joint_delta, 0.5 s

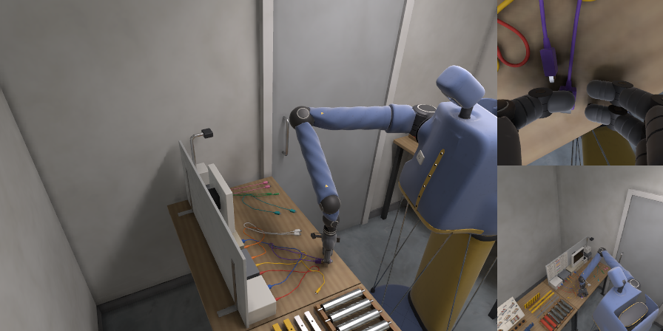R joints 94 10 -127 115 -57 -9 -61, 540 23 13, -3 -3 -100, -31 -95 4, 11, tips 0 -17 157, 15 16 160, -15 17 160. Torso joints 795. Base. Camera 974 1208 1389, -4 -83 -56, -100 7 -3

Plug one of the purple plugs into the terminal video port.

R501475499479471535511501t500499502i500500500m500501501 B500500500
